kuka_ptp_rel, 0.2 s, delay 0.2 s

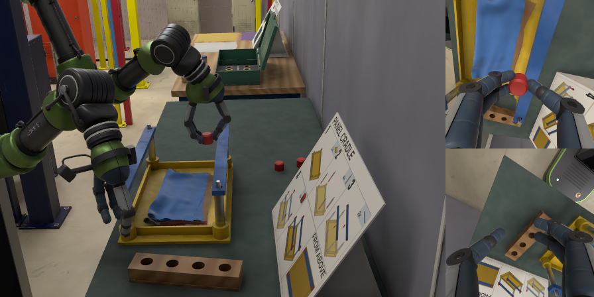R joints 20 -3 130 -21 -92 -153, 421 -386 198, 0 0 -100, -59 81 0, 41, tips 0 -30 145, 12 29 147, -12 29 146. L joints -31 18 105 -25 -90 -148, 547 -8 205, 0 1 -100, 99 15 0, 17, tips 0 17 144, 12 -15 146, -12 -18 146. Torso joints 717. Base. Camera 671 -1145 668, -7 91 -40, 100 6 -4

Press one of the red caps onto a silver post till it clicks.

R: GRIP(41.8)
L: PTP_REL {A1 -4.95, A2 -1.19, A3 1.51, A4 -2.13, A5 -1.57, A6 2.33}
L: GRIP(1.7)
L: SET_index({index_x 0.0, index_y 1.1, index_z 0.0})
